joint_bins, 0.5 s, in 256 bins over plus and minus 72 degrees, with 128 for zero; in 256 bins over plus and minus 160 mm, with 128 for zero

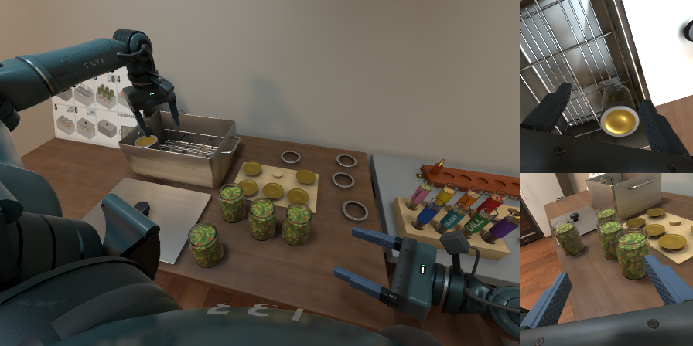R joints 51 50 -78 118 -60 23 -64, 356 12 134, 3 96 -28, 100 -4 -1, 88. L joints 121 82 -119 77 -87 91 -112, 404 589 187, 1 1 -100, -96 26 0, 80. Torso joints 406. Base. Head 33 43. Camera 98 45 519, 61 40 -68, 55 -83 0

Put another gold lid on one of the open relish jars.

150 119 101 125 104 99 164 203 124 113 130 156 134 123 196 186 129 128 128 128 128 128
